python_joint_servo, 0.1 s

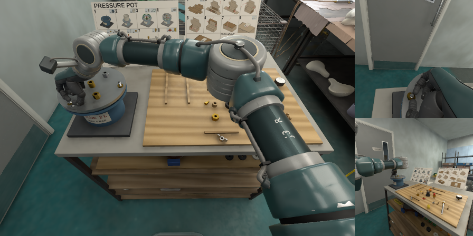R joints 94 -6 -94 69 104 -45 16, 488 331 158, -28 19 -94, 49 87 4, 4, tips 17 33 106, 19 59 108, 7 45 66, -10 42 59, -22 40 54. Torso joints 655. Base. Head 0 52. Camera 130 0 539, 62 0 -79, 0 -100 0
arm.servo_j([1.647, -0.112, -1.647, 1.196, 1.822, -0.780, 0.287])
arm.gripper.move(0.004)
arm.move_thumb(0.017, 0.033, 0.106)
arm.move_index(0.019, 0.059, 0.108)
arm.move_middle(0.007, 0.045, 0.066)
arm.move_ring(-0.010, 0.042, 0.059)
arm.move_little(-0.022, 0.040, 0.054)
torso.move(0.655)
base.move(0.000, 0.000, 0.000)
head.move(0.000, 0.901)

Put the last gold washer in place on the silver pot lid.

arm.servo_j([1.664, -0.130, -1.655, 1.210, 1.742, -0.803, 0.337])
arm.gripper.move(0.001)
arm.move_thumb(0.018, 0.036, 0.105)
arm.move_index(0.019, 0.055, 0.106)
arm.move_middle(0.007, 0.044, 0.066)
arm.move_ring(-0.010, 0.043, 0.058)
arm.move_little(-0.021, 0.041, 0.052)
